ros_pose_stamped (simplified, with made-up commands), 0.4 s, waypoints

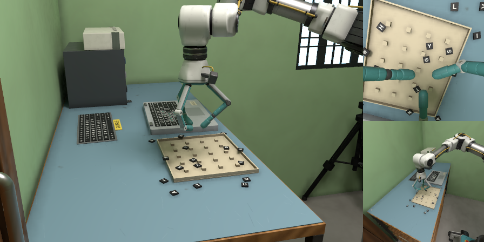R 590 -112 76, 0 0 -100, 98 -22 0, 31, tips 0 -21 167, 19 11 167, -20 11 168. Base. Camera 796 733 415, -19 -93 -33, -98 20 0
pose: {position: {x: 0.5899, y: -0.1117, z: 0.0756}, orientation: {x: -0.780, y: -0.626, z: 0.001, w: 0.002}}
gripper: {position: 0.0313}
thumb: {thumb_x: 0.0000, thumb_y: -0.0213, thumb_z: 0.1672}
index: {index_x: 0.0189, index_y: 0.0110, index_z: 0.1670}
middle: {middle_x: -0.0200, middle_y: 0.0113, middle_z: 0.1676}
base: {forward: 0.0000, left: 0.0000, turn_left: 0.000}

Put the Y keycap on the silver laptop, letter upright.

pose: {position: {x: 0.5851, y: -0.0636, z: 0.0074}, orientation: {x: -0.604, y: -0.797, z: -0.002, w: 0.001}}
gripper: {position: 0.0189}
thumb: {thumb_x: 0.0000, thumb_y: -0.0170, thumb_z: 0.1657}
index: {index_x: 0.0145, index_y: 0.0085, index_z: 0.1655}
middle: {middle_x: -0.0139, middle_y: 0.0086, middle_z: 0.1664}
base: {forward: 0.0000, left: 0.0001, turn_left: 0.000}
